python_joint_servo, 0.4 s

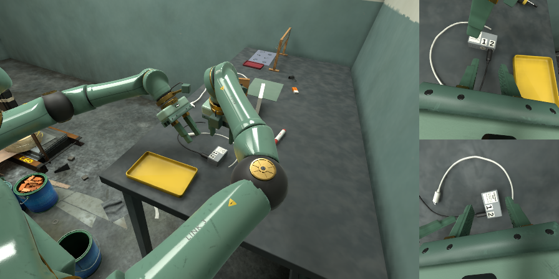R joints 123 21 -88 68 -127 111 -168, 705 -137 92, 21 0 -98, -2 -100 -1, 59. L joints 106 14 -71 65 -95 81 -67, 670 -48 75, 0 -72 -70, -100 0 0, 37. Torso joints 111. Camera 199 -362 522, 69 36 -63, 51 -86 6
right.servo_j([2.149, 0.370, -1.543, 1.184, -2.215, 1.930, -2.933])
right.gripper.move(0.059)
left.servo_j([1.845, 0.253, -1.243, 1.142, -1.665, 1.415, -1.173])
left.gripper.move(0.037)
torso.move(0.111)

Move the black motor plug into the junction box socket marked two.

right.servo_j([2.199, 0.355, -1.554, 1.149, -2.195, 1.968, -2.969])
left.servo_j([1.880, 0.272, -1.236, 1.146, -1.652, 1.456, -1.181])
left.gripper.move(0.041)
